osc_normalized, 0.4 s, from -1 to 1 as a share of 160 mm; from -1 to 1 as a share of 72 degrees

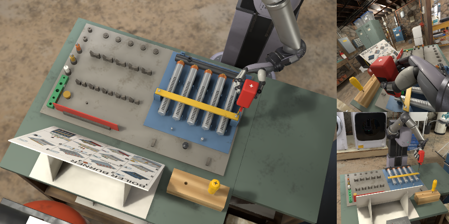R 480 -3 248, 94 0 -33, 0 -100 0, 36, tips 13 11 104, 17 60 105, 3 60 105, -11 61 102. Base. Camera 1069 -79 1344, -37 -11 -92, -33 94 3

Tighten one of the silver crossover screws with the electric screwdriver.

[0.001, -0.006, -0.010, 0.000, 0.000, 0.000, 0.47, 0.000, 0.000, 0.000, 0.000, 0.000, 0.000, 0.000, 0.000, 0.000, 0.000, 0.000, 0.000, 0.000, 0.000, 0.000]
